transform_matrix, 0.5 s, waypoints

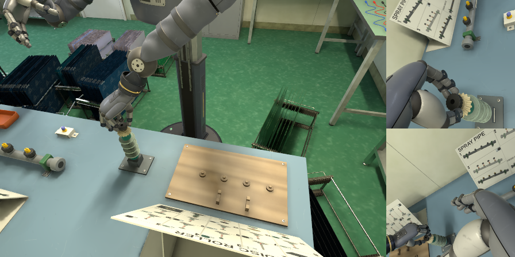R 510 -100 436, -1 90 -44, 93 -15 -33, 96, tips 15 -12 123, 21 106 124, 4 106 125, -13 107 122, -28 104 102. L 550 167 198, 0 0 -100, -76 65 0, 22, tips 15 -27 124, 24 -64 126, 7 -64 125, -10 -42 56, -22 -41 51. Base. Camera 840 618 676, -57 -38 -73, -51 86 -4
right matrix: 0.359 0.933 -0.009 0.510 0.411 -0.149 0.899 -0.100 0.838 -0.327 -0.437 0.436; gripper: 0.096; thumb: 0.015 -0.012 0.123; index: 0.021 0.106 0.124; middle: 0.004 0.106 0.125; ring: -0.013 0.107 0.122; little: -0.028 0.104 0.102
left matrix: -0.652 -0.758 -0.004 0.550 -0.758 0.652 0.003 0.167 0.000 0.005 -1.000 0.198; gripper: 0.022; thumb: 0.015 -0.027 0.124; index: 0.024 -0.064 0.126; middle: 0.007 -0.064 0.125; ring: -0.010 -0.042 0.056; little: -0.022 -0.041 0.051
base: 0.000 0.000 0.000

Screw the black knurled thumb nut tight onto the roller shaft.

right matrix: 0.358 0.934 -0.009 0.510 0.411 -0.149 0.899 -0.100 0.838 -0.326 -0.437 0.436
left matrix: -0.896 -0.443 -0.003 0.552 -0.443 0.896 0.006 0.168 0.000 0.007 -1.000 0.198; gripper: 0.007; thumb: 0.015 -0.042 0.120; index: 0.022 -0.054 0.123; middle: 0.006 -0.059 0.123; ring: -0.010 -0.042 0.057; little: -0.021 -0.041 0.051
